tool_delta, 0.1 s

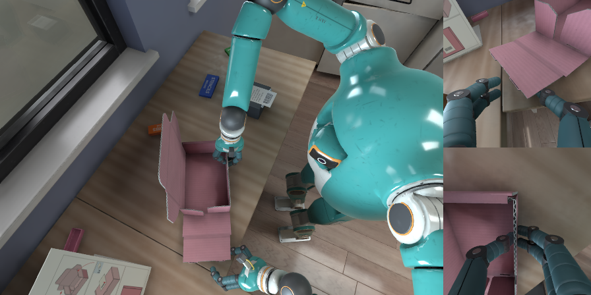R -14 780 361, -10 99 -9, 99 11 10, 0, tips 0 -8 144, 12 6 145, -12 5 145. L -29 796 38, -72 64 28, 55 27 79, 54, tips 0 36 145, 12 -35 146, -12 -35 146. Base. Camera 824, -4 88 47, 100 4 0

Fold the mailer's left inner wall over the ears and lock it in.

R502501508499500500500t500527483i500478487m500479489 L502498500500500500499t500500500i500500500m500500500 B500500500
